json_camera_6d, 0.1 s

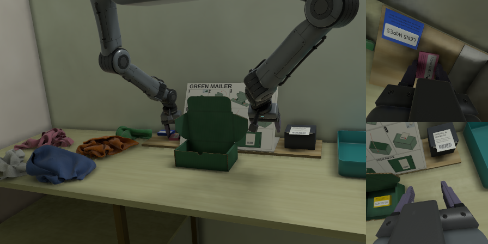R 306 19 1240, 32 54 78, 91 3 -40, 70. L -40 63 1673, 15 88 45, 97 -5 -22, 48. Base. Camera 525, -8 -96 -26
{"right": {"position": [0.306, 0.019, 1.240], "rotation": [0.245, -0.841, 0.482, 0.914, 0.035, -0.404], "gripper": 0.070}, "left": {"position": [-0.040, 0.063, 1.673], "rotation": [0.167, -0.466, 0.869, 0.975, -0.053, -0.216], "gripper": 0.048}, "base": [0.000, 0.000, 0.000]}

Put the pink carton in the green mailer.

{"right": {"position": [0.306, 0.019, 1.240], "rotation": [0.245, -0.841, 0.482, 0.914, 0.035, -0.404], "gripper": 0.070}, "left": {"position": [-0.040, 0.064, 1.673], "rotation": [0.168, -0.465, 0.869, 0.975, -0.053, -0.216], "gripper": 0.045}, "base": [0.000, 0.000, 0.000]}
